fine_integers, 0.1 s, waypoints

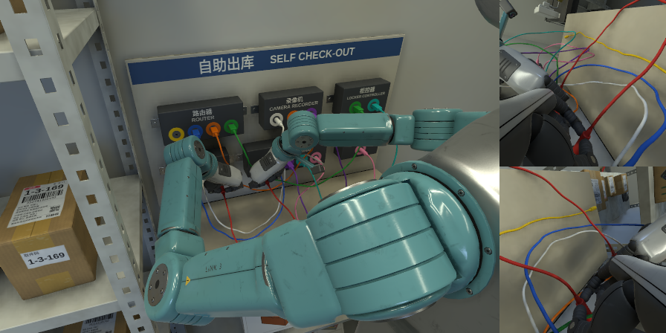R 581 103 115, 52 -28 -81, 9 96 -28, 1, tips 18 35 106, 19 57 108, 6 45 63. L 593 227 115, 55 4 -83, 9 99 11, 1, tips 17 -35 106, 18 -57 108, 6 -45 63. Base. Camera -62 400 625, 78 -30 -54, -38 -93 -2
58111,10274,11513,181,25553,-3956,74,1767,3528,10590,1872,5739,10773,641,4464,6279,59289,22674,11463,1615,25550,1008,101,1729,-3476,10603,1845,-5690,10785,642,-4464,6271,0,0,0

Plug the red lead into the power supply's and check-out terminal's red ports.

58119,10249,11558,184,25554,-3959,0,1798,3958,10382,1961,5334,10566,643,4443,6289,59282,22682,11459,1612,25554,1007,0,1764,-3887,10407,1982,-5198,10565,642,-4466,6262,64,-11,-4
